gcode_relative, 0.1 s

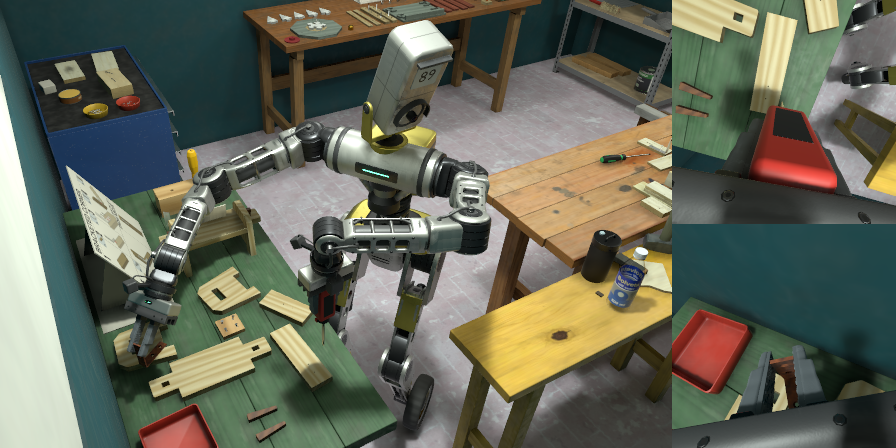R 720 -302 959, 74 3 -67, 4 -100 0, 19. L 482 40 1047, -4 -8 -100, -88 48 0, 42. Base. Camera 1275 452 1988, -70 -34 -63, -45 90 1

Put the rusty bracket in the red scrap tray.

T1 G91 G1 X0.0 Y0.0 Z0.0 A0.0 B0.0 C0.0 S0.0
T2 G91 G1 X0.0 Y0.0 Z0.0 A0.0 B0.0 C0.0 S31.8
M100 (base) 2.1 0.0 0.5
